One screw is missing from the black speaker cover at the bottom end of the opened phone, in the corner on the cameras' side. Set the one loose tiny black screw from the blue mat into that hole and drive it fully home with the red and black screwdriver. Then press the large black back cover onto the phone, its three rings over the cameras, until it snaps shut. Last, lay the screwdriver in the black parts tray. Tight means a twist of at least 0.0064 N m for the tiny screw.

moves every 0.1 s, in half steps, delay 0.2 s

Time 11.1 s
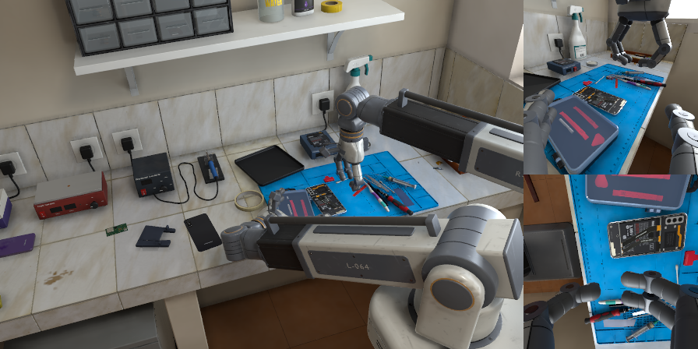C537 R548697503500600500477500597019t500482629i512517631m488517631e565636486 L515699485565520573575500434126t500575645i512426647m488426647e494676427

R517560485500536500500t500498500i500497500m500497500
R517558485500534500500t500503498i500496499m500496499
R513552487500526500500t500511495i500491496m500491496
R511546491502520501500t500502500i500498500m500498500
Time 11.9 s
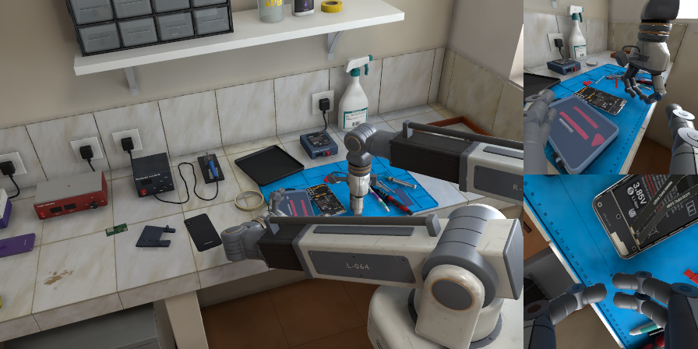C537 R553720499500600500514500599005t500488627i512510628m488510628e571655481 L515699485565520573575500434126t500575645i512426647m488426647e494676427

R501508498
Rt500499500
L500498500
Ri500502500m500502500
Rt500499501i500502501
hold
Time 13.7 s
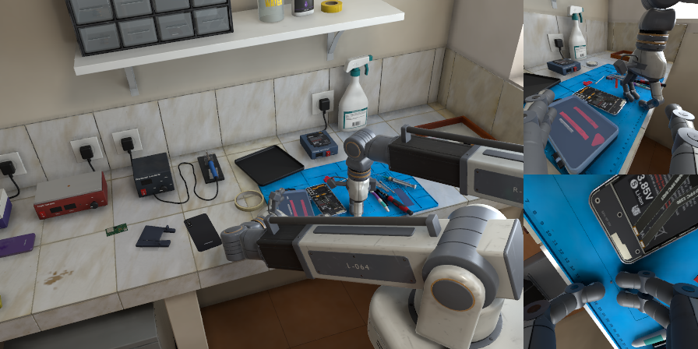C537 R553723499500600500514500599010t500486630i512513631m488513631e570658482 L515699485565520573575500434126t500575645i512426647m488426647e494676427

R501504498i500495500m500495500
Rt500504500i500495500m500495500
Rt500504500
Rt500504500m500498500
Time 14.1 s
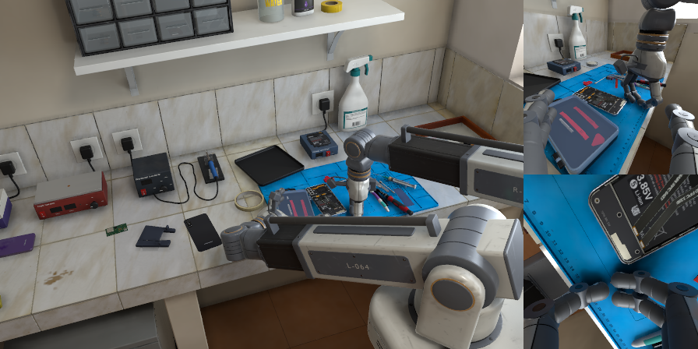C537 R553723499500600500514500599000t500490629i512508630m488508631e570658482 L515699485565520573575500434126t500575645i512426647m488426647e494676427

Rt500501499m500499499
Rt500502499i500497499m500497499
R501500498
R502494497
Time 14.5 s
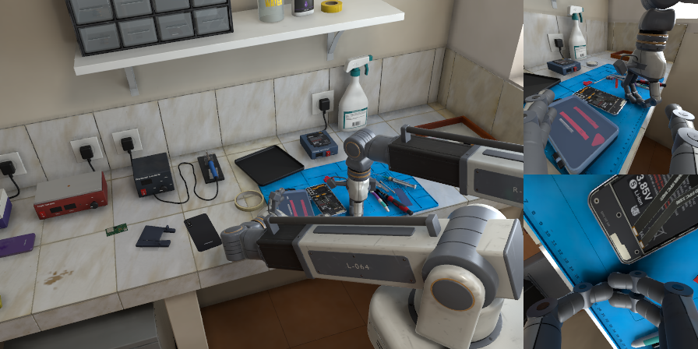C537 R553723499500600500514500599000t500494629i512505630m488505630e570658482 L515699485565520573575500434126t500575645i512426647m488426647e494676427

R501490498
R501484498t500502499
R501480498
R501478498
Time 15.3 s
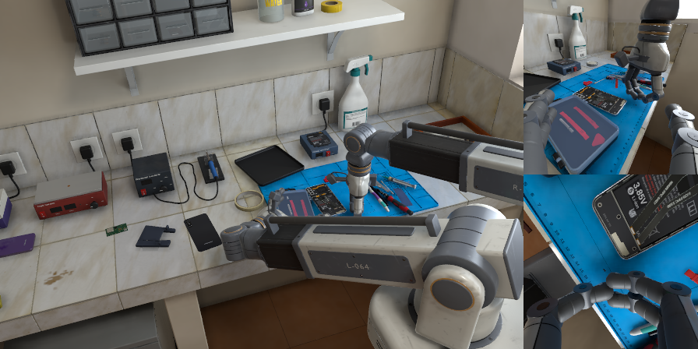C537 R553719499500600500514500599000t500494629i512504630m488503630e570655481 L515699485565520573575500434126t500575645i512426647m488426647e494676427

R457482502
R446494502
R441500501
R444500501
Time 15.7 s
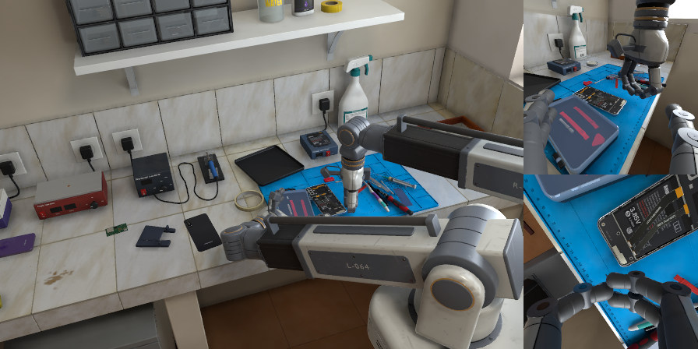C537 R549714500500600500514500599000t500494629i512504630m488503630e565651482 L515699485565520573575500434126t500575645i512426647m488426647e494676427

R456498501
R470498501
R486498500
hold
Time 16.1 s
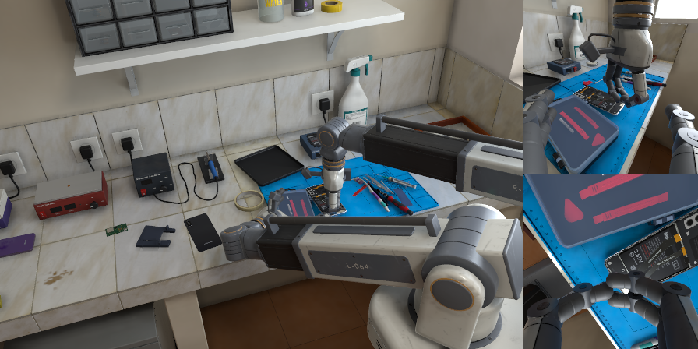C537 R536714500501600500514500599000t500494629i512504630m488503631e554651484 L515699485565520573575500434126t500575645i512426647m488426647e494676427

hold
hold
hold
hold
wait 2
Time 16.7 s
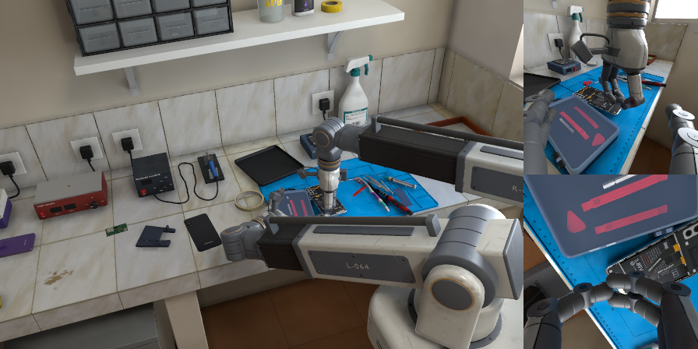C537 R533714500500600500514500599000t500494629i512504630m488503631e553651484 L515699485565520573575500434126t500575645i512426647m488426647e494676427

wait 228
Rm500499499
R504498498500506500500t500500499i500501500m500501500
R508498498500512500500t500496500i500505500m500505500
R511496498500520500500t500492500i500509500m500509500
R514496497502526501500t500491500i500510500m500510500
R517498497502532501500t500494500
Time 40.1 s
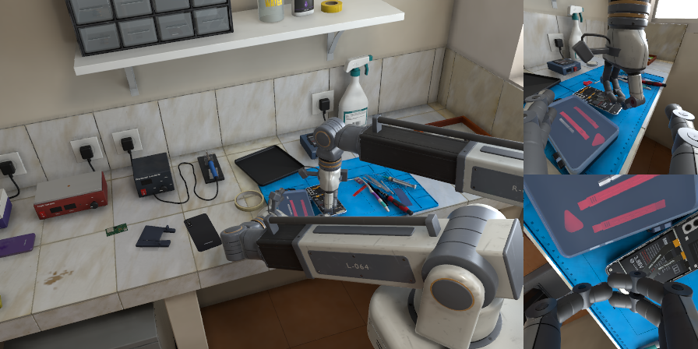C537 R534715500500600500520500598000t500492629i512506630m488506631e553651484 L515699485565520573575500434126t500575645i512426647m488426647e494676427

R518498495500536500500
R517498497500538500500
R518496498500536500500
R519498496500536500500
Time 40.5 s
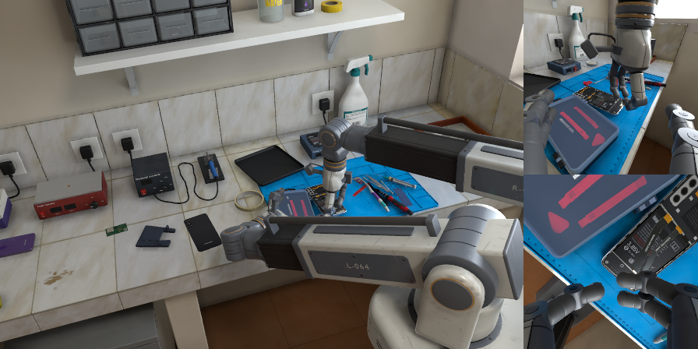C537 R537714499500600500543500590013t500485629i512514630m488514631e556651483 L515699485565520573575500434126t500575645i512426647m488426647e494676427

R518498495500536500500
R518498495500536500500
R517496497500536500500
R517496497502536501500
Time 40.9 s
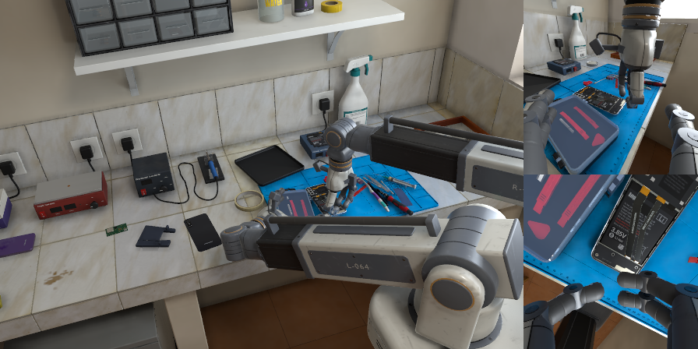C537 R541714499500600500565500576013t500484629i512515630m488515631e559651482 L515699485565520573575500434126t500575645i512426647m488426647e494676427

R518498495502536501500
R518498495500536500500
R517498497500538500500
R518498498500538500500
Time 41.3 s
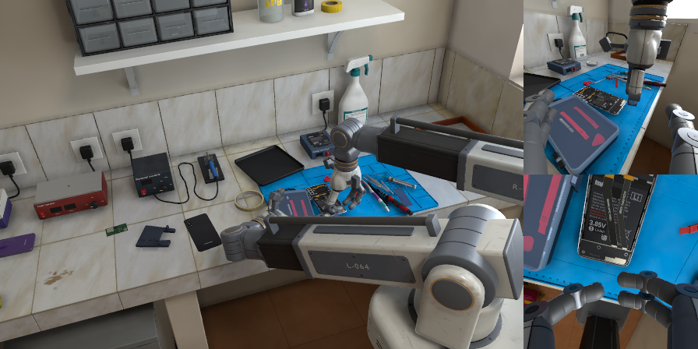C537 R544714498500600500583500556013t500484629i512515630m488515631e563651481 L515699485565520573575500434126t500575645i512426647m488426647e494676427

R519498496500536500500
R518498495500536500500
R517498497500534500500
R514508497500530500500
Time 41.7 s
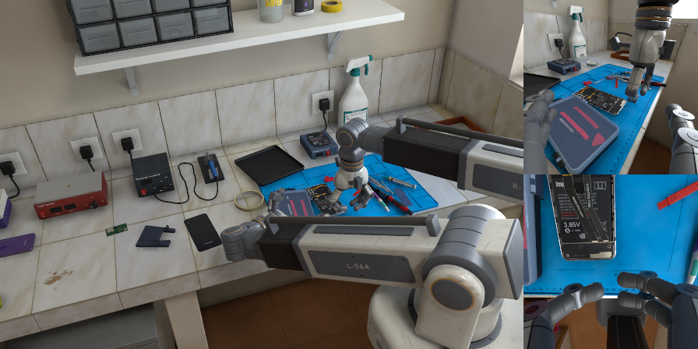C537 R547714498500600500594500534013t500484629i512515630m488515631e566651481 L515699485565520573575500434126t500575645i512426647m488426647e494676427

R512520496500524500500
R507530497
R504534498500504500500
R501530498
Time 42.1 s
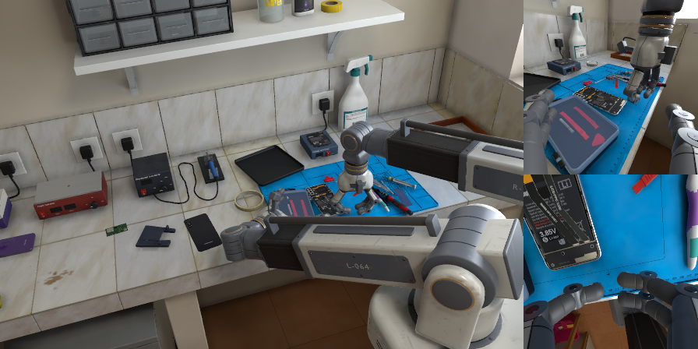C537 R550718497500600500599500511013t500484629i512515630m488515631e568653480 L515699485565520573575500434126t500575645i512426647m488426647e494676427

R501520498
R501508498
hold
hold
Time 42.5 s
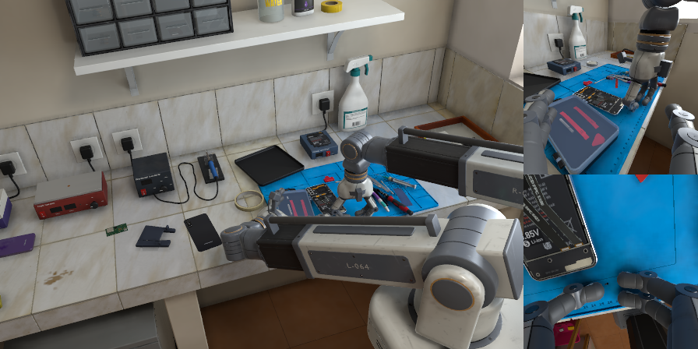C537 R550723497500600500599500511013t500484629i512515630m488515630e568658480 L515699485565520573575500434126t500575645i512426647m488426647e494676427

R502500501t500500501i500500501
R503500502
R505500503
Ri500500501
R505500503
R506500502
R506500502
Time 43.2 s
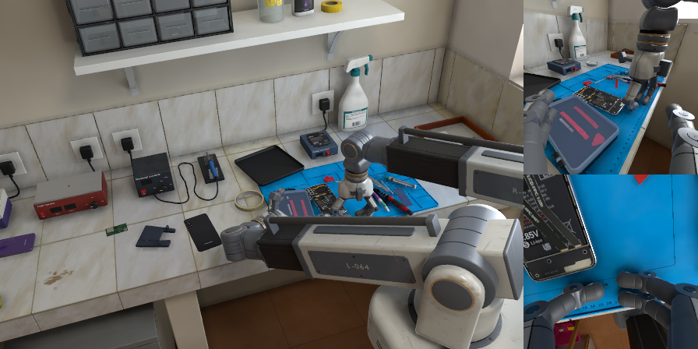C537 R550723497500600500599500511013t500484629i512514630m488515630e569658480 L515699485565520573575500434126t500575645i512426647m488426647e494676427

R507502500
R507502500
R509500501
R509500501i500502501
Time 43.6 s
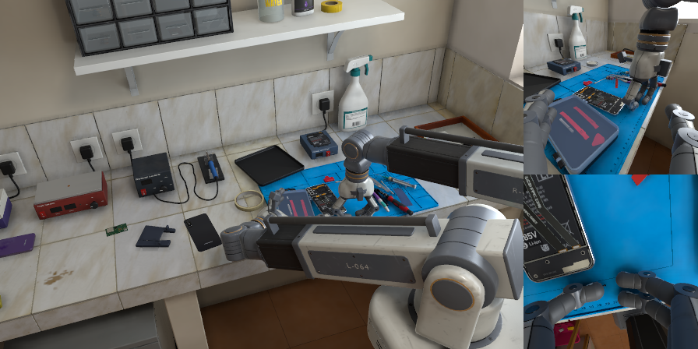C537 R551723498500600500599500511013t500484629i512513631m488515630e569658480 L515699485565520573575500434126t500575645i512426647m488426647e494676427

R507502500
R507502500
hold
R504500498t500501501
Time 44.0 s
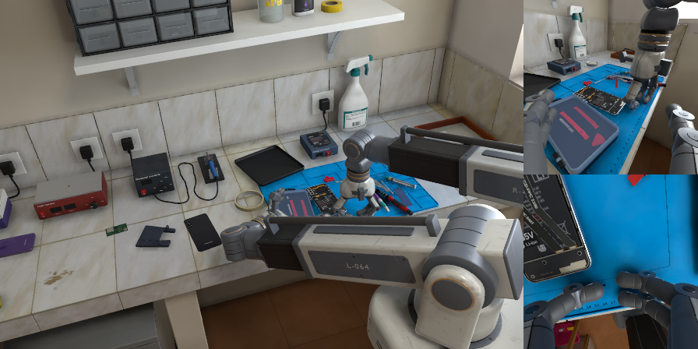C537 R552723498500600500599500511013t500484629i512514631m488515630e570658481 L515699485565520573575500434126t500575645i512426647m488426647e494676427

R501500498i500502501
R498498496
R496498492
R496498492
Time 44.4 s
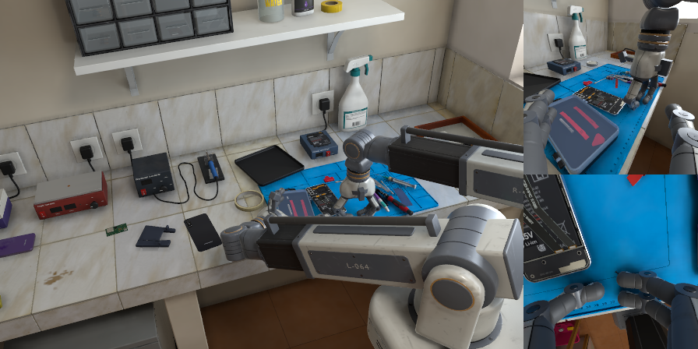C537 R552723498500600500599500511013t500485630i512515631m488515630e570658480 L515699485565520573575500434126t500575645i512426647m488426647e494676427

R496498495i500501500
R498500496t500499500
R499502497
hold
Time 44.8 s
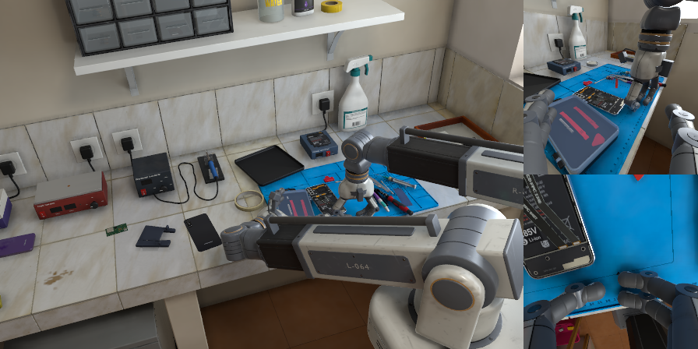C537 R551723497500600500599500511013t500486630i512516631m488515630e569658480 L515699485565520573575500434126t500575645i512426647m488426647e494676427

Rt500498500i500499500
hold
hold
Rt500499501
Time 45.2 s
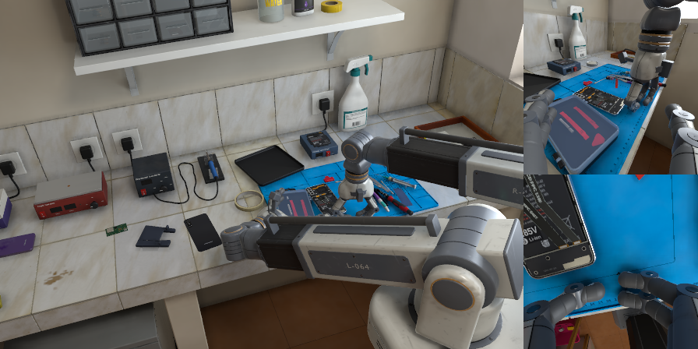C537 R551723497500600500599500511013t500485629i512516631m488515630e569658480 L515699485565520573575500434126t500575645i512426647m488426647e494676427

Rt500499501i500498500
hold
hold
hold
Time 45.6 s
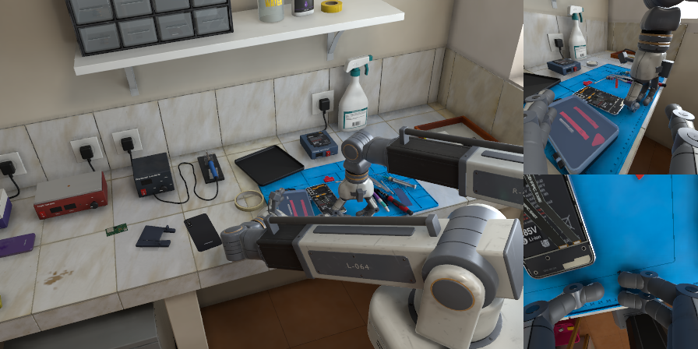C537 R551723497500600500599500511014t500484629i512515630m488515630e569658480 L515699485565520573575500434126t500575645i512426647m488426647e494676427

hold
hold
hold
hold
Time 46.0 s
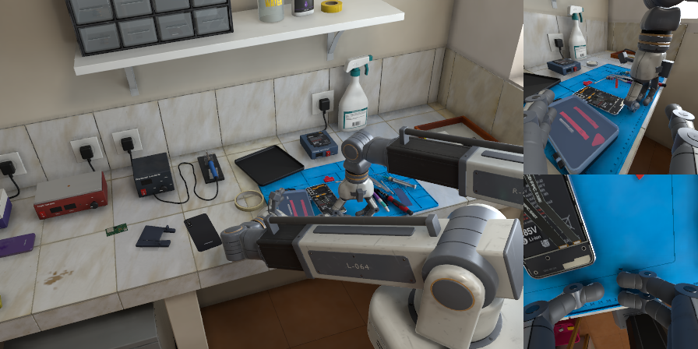C537 R551723497500600500599500511013t500484629i512514630m488515630e569658480 L515699485565520573575500434126t500575645i512426647m488426647e494676427

hold
Ri500500501
Rt500499502
hold
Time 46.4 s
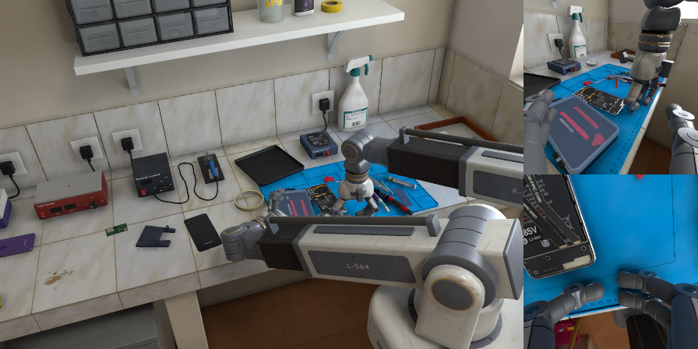C537 R551723497500600500599500511013t500484629i512514630m488515630e569658480 L515699485565520573575500434126t500575645i512426647m488426647e494676427

hold
hold
hold
R502500501
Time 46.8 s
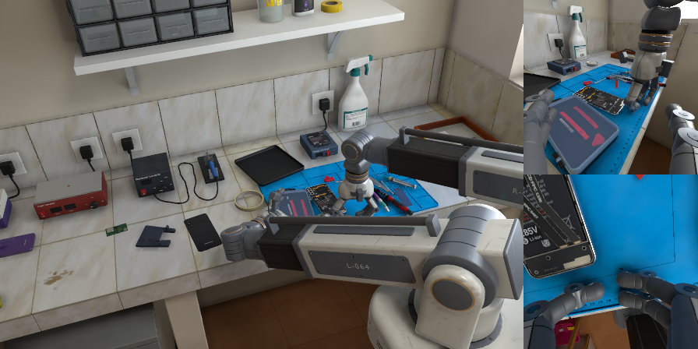C537 R551723497500600500599500511013t500485630i512514631m488515630e569658480 L515699485565520573575500434126t500575645i512426647m488426647e494676427

hold
R501500503t500498501
hold
R499500504
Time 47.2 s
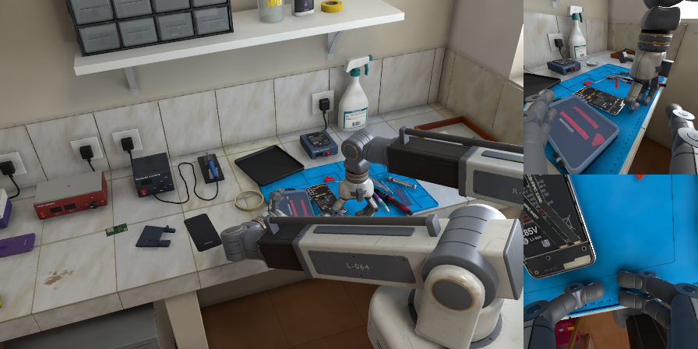C537 R551723497500600500599500511013t500485630i512514631m488515630e569658480 L515699485565520573575500434126t500575645i512426647m488426647e494676427

hold
R499500504
hold
R499500504i500501500
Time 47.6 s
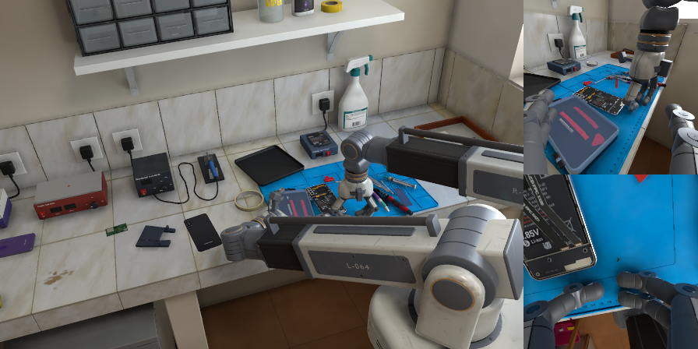C537 R550723497500600500599500511013t500484630i512514631m488515630e569658480 L515699485565520573575500434126t500575645i512426647m488426647e494676427

hold
R499500502
R499500502
R498500503
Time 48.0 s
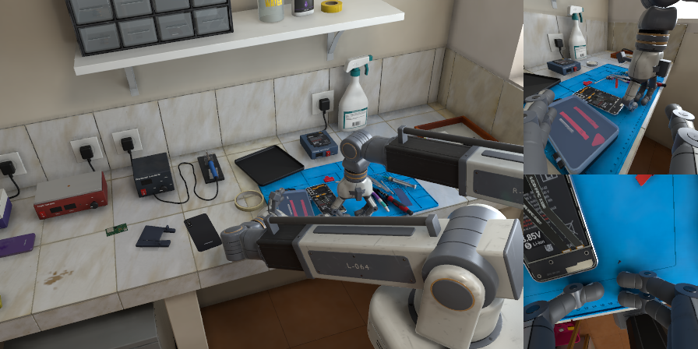C537 R550723498500600500599500511013t500484630i512514631m488515630e568658481 L515699485565520573575500434126t500575645i512426647m488426647e494676427

Rt500499501
R499500502
R499500502
hold
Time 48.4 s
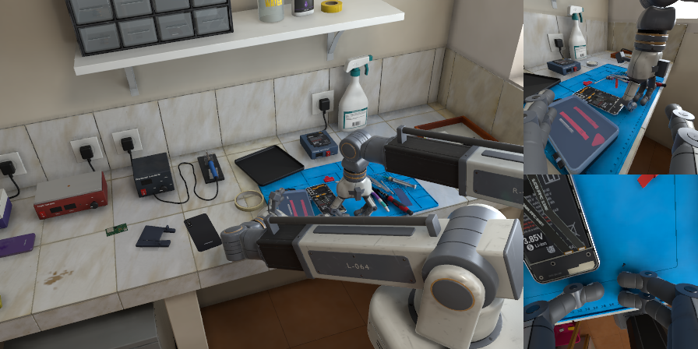C537 R550723498500600500599500511014t500484630i512515631m488515630e568658481 L515699485565520573575500434126t500575645i512426647m488426647e494676427

hold
R501500503i500499499
R504500505
R506498506
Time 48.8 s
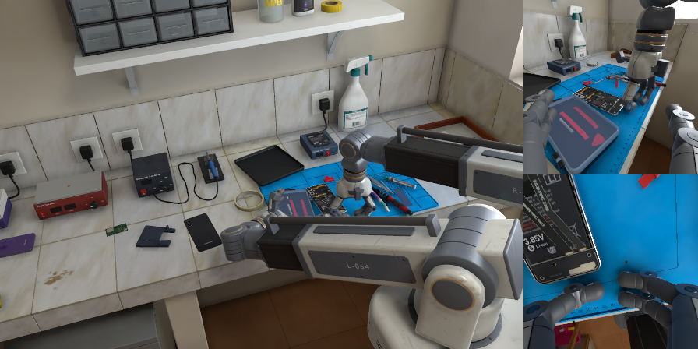C537 R549723498500600500599500511013t500485630i512515631m488515630e568658481 L515699485565520573575500434126t500575645i512426647m488426647e494676427

R507498504i500500501
Rt500499500
hold
hold
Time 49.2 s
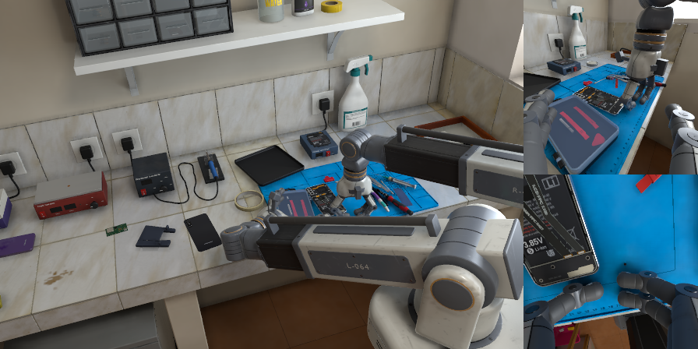C537 R550723499500600500599500511014t500484630i512515630m488515630e568658482 L515699485565520573575500434126t500575645i512426647m488426647e494676427

Rt500501500
hold
hold
Ri500500499
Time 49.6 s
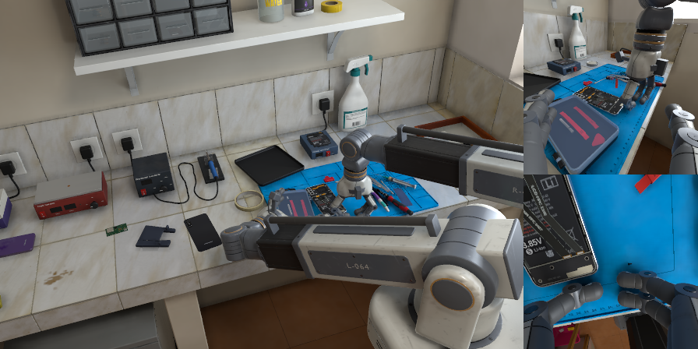C537 R550723499500600500599500511014t500483630i512514631m488515630e568658482 L515699485565520573575500434126t500575645i512426647m488426647e494676427

hold
hold
Rt500501500
Ri500500501
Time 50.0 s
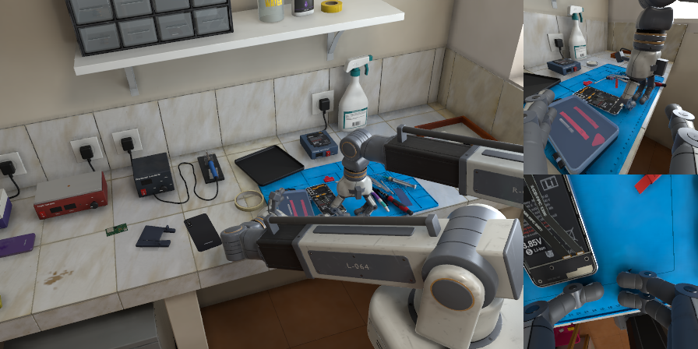C537 R550723499500600500599500511014t500484630i512514630m488515630e568658482 L515699485565520573575500434126t500575645i512426647m488426647e494676427

hold
hold
hold
hold
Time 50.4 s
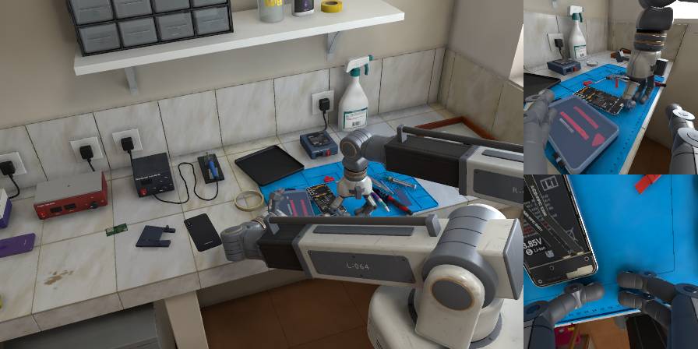C537 R550723499500600500599500511013t500485630i512514631m488515630e568658482 L515699485565520573575500434126t500575645i512426647m488426647e494676427

hold
hold
hold
hold
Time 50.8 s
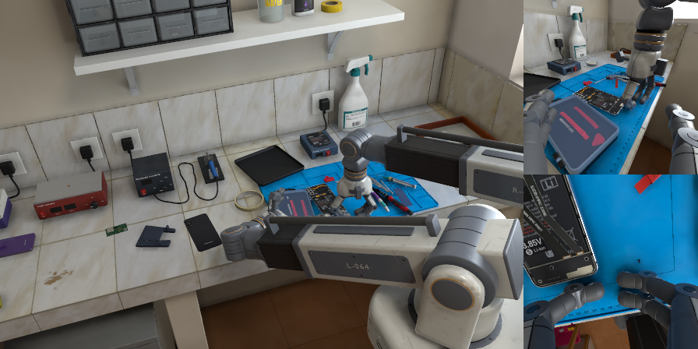C537 R550723499500600500599500511013t500485630i512514631m488515630e568658482 L515699485565520573575500434126t500575645i512426647m488426647e494676427

hold
hold
hold
hold
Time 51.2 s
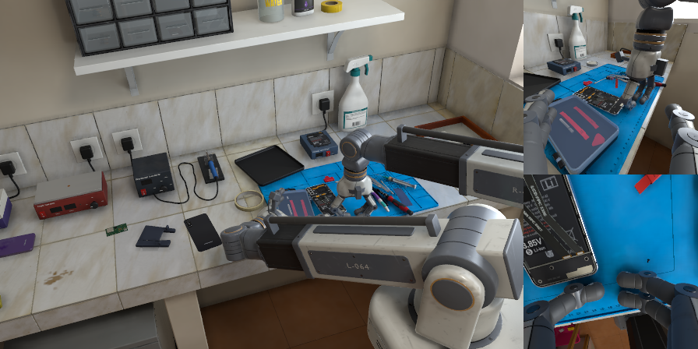C537 R550723499500600500599500511013t500485630i512514631m488515630e568658482 L515699485565520573575500434126t500575645i512426647m488426647e494676427

Ri500501499
hold
hold
Ri500500501
